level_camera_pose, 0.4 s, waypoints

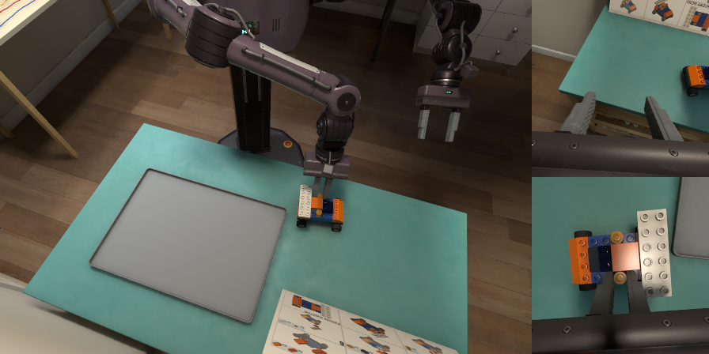R 150 728 383, -4 94 -34, -99 0 12, 14. L 437 606 486, -9 64 -76, -99 -1 12, 60. Base. Camera 807, 0 86 51, 100 0 0
R538682346496594466401500512014 L609652371491564424401499512060 B500500500

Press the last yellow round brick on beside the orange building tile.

R537684346496594466401500512007 L609652371491565424401500512060
